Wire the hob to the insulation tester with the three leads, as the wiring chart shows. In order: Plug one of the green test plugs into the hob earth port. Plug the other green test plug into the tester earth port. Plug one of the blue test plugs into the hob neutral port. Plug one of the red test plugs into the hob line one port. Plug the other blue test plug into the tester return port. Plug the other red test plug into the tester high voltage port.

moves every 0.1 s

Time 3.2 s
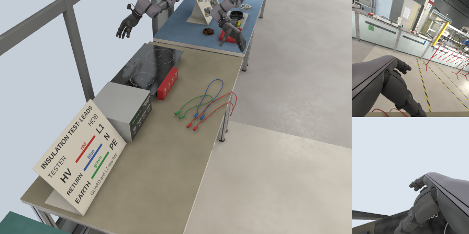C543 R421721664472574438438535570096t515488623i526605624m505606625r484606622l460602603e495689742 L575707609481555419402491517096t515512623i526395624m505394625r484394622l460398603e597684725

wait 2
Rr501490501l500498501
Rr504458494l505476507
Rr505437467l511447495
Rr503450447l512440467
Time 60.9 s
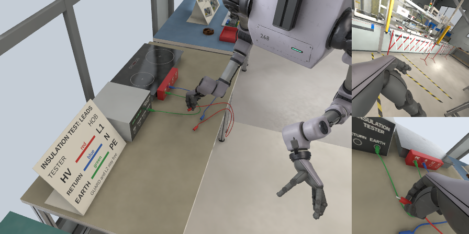C543 R522774564500599489451509587007t515537624i522560625m505558625r488544555l472540551e586669575 L593706373447555435419491558096t515512623i526395624m505394625r484394622l460398603e663684468

R505493551499519500500t502518494
R504495553499519500500t502519493
R505497555500519499500t502518493m500492496
R504498556500519499500t502519492m500491496
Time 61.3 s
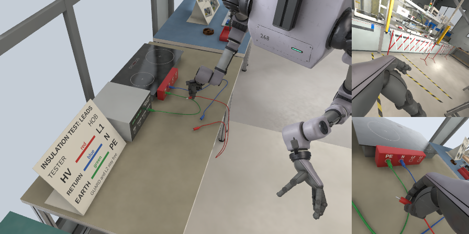C543 R523772583498599488474511596007t515537624i522560625m505558625r488544555l472540551e579660587 L593706373447555435419491558096t515512623i526395624m505394625r484394622l460398603e663684468

R503500556499518500500t503522491i499488496m500489495
R502501557499518500500t503524489i499487495m500488494
R502503557500519499500t503526489i499486495
R500504556500519499500
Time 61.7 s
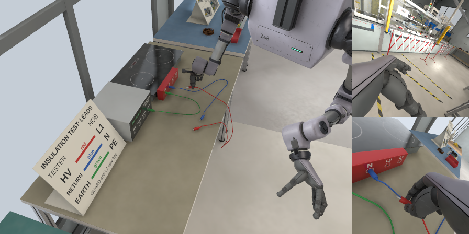C543 R525773610494599488505513599006t515538624i522560625m505558625r488544555l472540551e570653595 L593707373448555435419491558096t515512623i526395624m505394625r484394622l460398603e663684468

R499506554499518500500t503525489
R497507552499517500500
R496507544500515500500
R494507535500513500500
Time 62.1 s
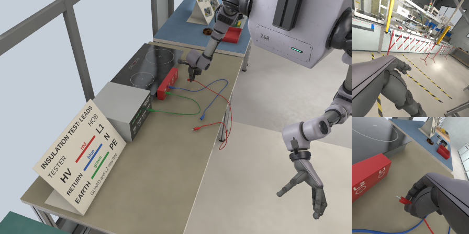C543 R523776628491599488525514596006t515538624i522560625m505558625r488544555l472540551e561655595 L593707373448555435419491558096t515512623i526395624m505394625r484394622l460398603e663684468

R493507523500510499500
R492505514500507499500
R496503505
R500502501501501500500t503522491i499488496m500489495
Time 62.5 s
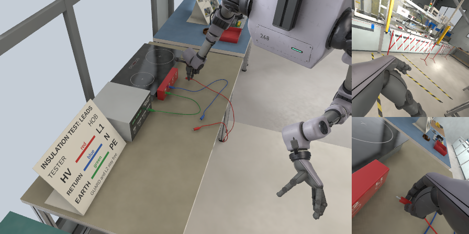C543 R521778635490599488536515592006t515538624i522560625m505558625r488544555l472540551e556659592 L593706373448555435419491558096t515512623i526395624m505394625r484394622l460398603e663684468

Rt502518493i499490496m500491496
hold
hold
R500500500i499490497
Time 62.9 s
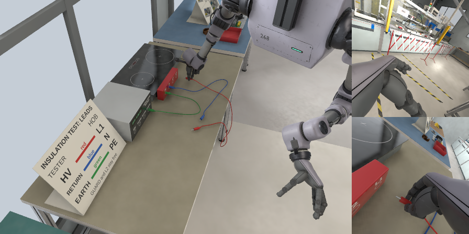C543 R521778635490599489536514592007t515537624i522560625m505558625r488544555l472540551e556659592 L593707373448555435419492558096t515512623i526395624m505394625r484394622l460398603e663684468

hold
hold
hold
hold
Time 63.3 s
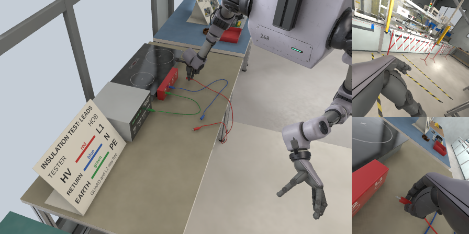C543 R521778635490599489536514592007t515537624i522560626m505558625r488544555l472540551e556659592 L593707373448555435419492558096t515512623i526395624m505394625r484394622l460398603e663684468

hold
hold
hold
hold
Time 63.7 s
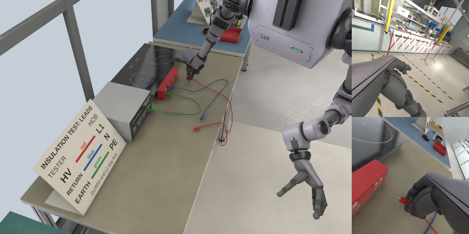C543 R521778635490599489536514592007t515537624i522560626m505558625r488544555l472540551e556659592 L593707373448555435419492558096t515512623i526395624m505394625r484394622l460398603e663684468

hold
hold
hold
hold
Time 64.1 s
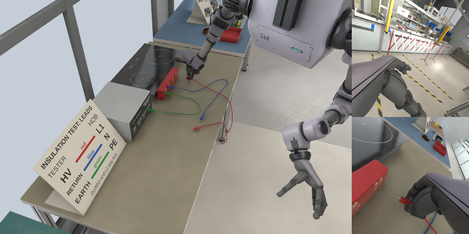C543 R521778635490599489536514592007t515537624i522560626m505558625r488544555l472540551e556659592 L593707373448555435419492558096t515512623i526395624m505394625r484394622l460398603e663684468

hold
hold
hold
hold
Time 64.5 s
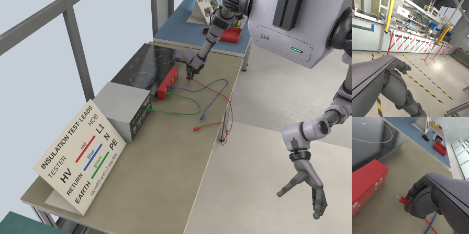C543 R521778635490599489536514592007t515537624i522560626m505558625r488544555l472540551e556659592 L593707373448555435419492558096t515512623i526395624m505394625r484394622l460398603e663684468

hold
hold
hold
hold
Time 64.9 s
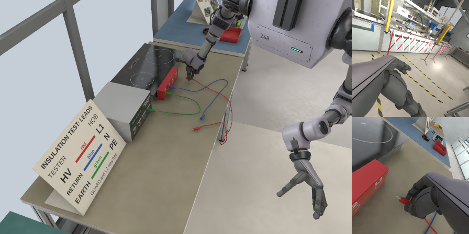C543 R521778635490599489536514592007t515537624i522560626m505558625r488544555l472540551e556659592 L593707373448555435419492558096t515512623i526395624m505394625r484394622l460398603e663684468

hold
hold
hold
R491499502500503500500
